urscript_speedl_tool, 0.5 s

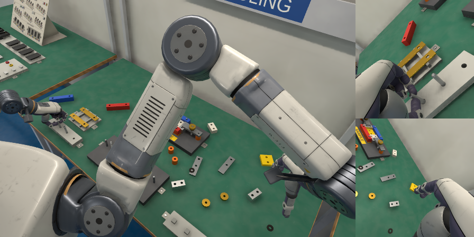R 268 508 291, 0 100 0, 13 0 99, 96, tips 15 -12 123, 23 106 124, 6 106 125, -10 40 66, -21 39 60. L -492 794 747, 7 100 6, -75 9 -66, 0, tips 18 -34 106, 19 -55 108, 6 -43 74, -10 -41 65, -22 -39 59. Base. Camera 832, 3 70 71, 100 -4 0

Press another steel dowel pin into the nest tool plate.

speedl(in_tool([0.000, 0.000, 0.000, 0.00, 0.00, 0.00]), a=5) # right
rq_move(0) # right
set_thumb([0.000, 0.000, 0.000]) # right
set_index([0.000, 0.000, 0.000]) # right
set_middle([0.000, 0.000, 0.000]) # right
set_ring([0.000, 0.000, 0.000]) # right
set_little([0.000, 0.000, 0.000]) # right
speedl(in_tool([0.000, -0.001, -0.012, 0.00, 0.00, 0.00]), a=5) # left
rq_move(255) # left
set_thumb([0.001, -0.005, -0.001]) # left
set_index([0.001, 0.003, -0.001]) # left
set_middle([0.000, 0.000, -0.007]) # left
set_ring([0.000, 0.000, -0.008]) # left
set_little([0.001, -0.001, -0.007]) # left
set_base([0.000, 0.000, 0.000])
